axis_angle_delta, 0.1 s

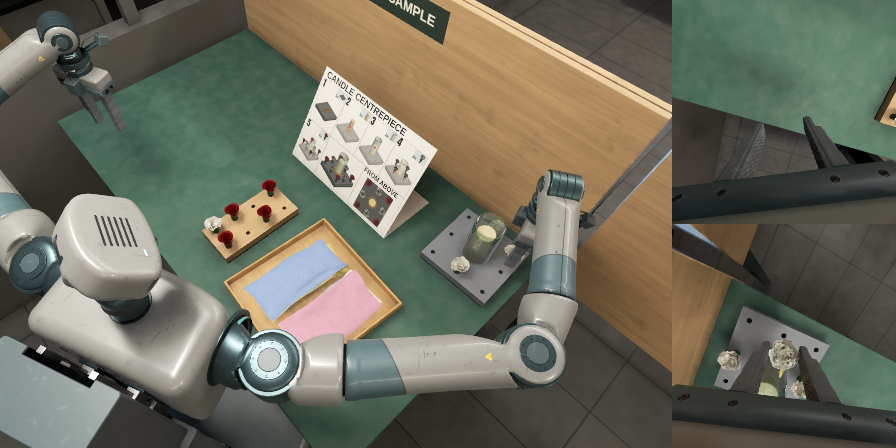R 581 -617 129, -1 0 -100, -99 12 1, 46. L 487 471 239, 0 0 -100, 0 -100 0, 61. Base. Camera -76 -408 1078, 50 20 -84, 39 -92 1

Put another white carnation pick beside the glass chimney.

right position: 0.1 0.0 -3.0; rotation: -0.12 -0.99 -0.07 0.5; gripper: 4.3
left position: 0.0 0.0 0.0
base: 0.0 0.0 0.0
